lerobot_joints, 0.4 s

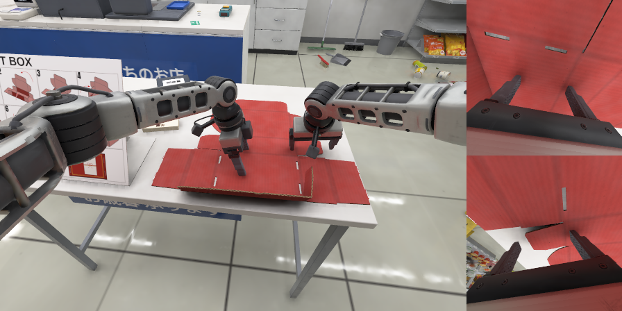R joints 88 15 -115 59 78 -58 51, 629 -147 826, 37 -14 -92, -1 99 -15, 98. L joints 75 14 -89 54 92 -69 -51, 558 44 817, 1 -28 -96, 100 1 0, 89. Torso joints 391. Base. Head 8 45. Camera 117 11 1267, 70 10 -71, 14 -99 0
{"right_j1.pos": 87.7, "right_j2.pos": 14.8, "right_j3.pos": -115.4, "right_j4.pos": 58.6, "right_j5.pos": 77.9, "right_j6.pos": -57.9, "right_j7.pos": 50.9, "right_grip.pos": 89, "left_j1.pos": 75.2, "left_j2.pos": 13.9, "left_j3.pos": -88.9, "left_j4.pos": 54.5, "left_j5.pos": 92.5, "left_j6.pos": -69.3, "left_j7.pos": -51.2, "left_grip.pos": 81, "t1.pos": 390.9, "forward.pos": 0.0, "left.pos": 0.0, "turn_left.pos": 0.0, "pan.pos": 8.0, "tilt.pos": 45.1}

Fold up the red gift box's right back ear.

{"right_j1.pos": 84.7, "right_j2.pos": 18.1, "right_j3.pos": -111.5, "right_j4.pos": 59.0, "right_j5.pos": 81.1, "right_j6.pos": -52.0, "right_j7.pos": 47.6, "right_grip.pos": 70, "left_j1.pos": 73.9, "left_j2.pos": 13.2, "left_j3.pos": -89.3, "left_j4.pos": 53.2, "left_j5.pos": 92.1, "left_j6.pos": -68.0, "left_j7.pos": -52.3, "left_grip.pos": 82, "t1.pos": 389.7, "forward.pos": 0.0, "left.pos": 0.2, "turn_left.pos": 0.0, "pan.pos": 7.8, "tilt.pos": 45.1}
